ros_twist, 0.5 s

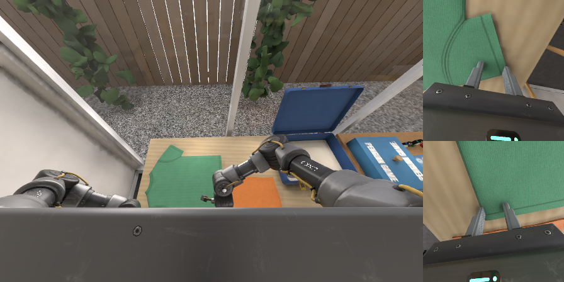R 222 -47 16, 0 0 -100, 100 3 0, 38. L 125 257 17, 0 0 -100, -100 -3 0, 40. Base. Head 0 58. Camera 119 0 839, 53 0 -85, 0 -100 0

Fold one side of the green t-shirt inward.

right_twist: {linear: {x: 0.002, y: 0.000, z: -0.006}, angular: {x: -0.01, y: 0.00, z: 0.00}}
right_gripper: {position: 0.038}
left_twist: {linear: {x: 0.001, y: 0.000, z: -0.007}, angular: {x: 0.00, y: 0.00, z: 0.00}}
left_gripper: {position: 0.040}
cmd_vel: {linear: {x: 0.000, y: 0.000}, angular: {z: 0.000}}
head: {pan: 0.00, tilt: 0.00}
